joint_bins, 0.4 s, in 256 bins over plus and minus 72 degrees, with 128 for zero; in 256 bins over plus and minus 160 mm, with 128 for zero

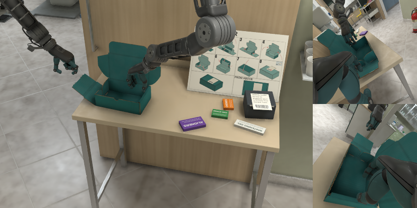R joints -28 28 -53 98 13 -26 -35, 60 -20 893, 4 -1 -100, 18 98 0, 43, tips 15 18 124, 21 76 125, 4 76 125, -13 77 121. L joints -56 53 -19 97 118 -27 -135, 10 312 911, 1 -5 -100, -16 99 -6, 32, tips 15 -14 108, 16 -79 109, 6 -44 74, -10 -40 66. Torso joints 688. Base. Camera -1166 -656 1807, 74 33 -59, 40 -92 -1

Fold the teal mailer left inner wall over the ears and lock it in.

106 104 150 121 105 139 142 124 128 128 128 128 128 128 128 128 128 128 128 128 146 110 135 88 143 89 96 89 128 128 128 128 128 128 128 128 128 128 128 128 129 128 128 128
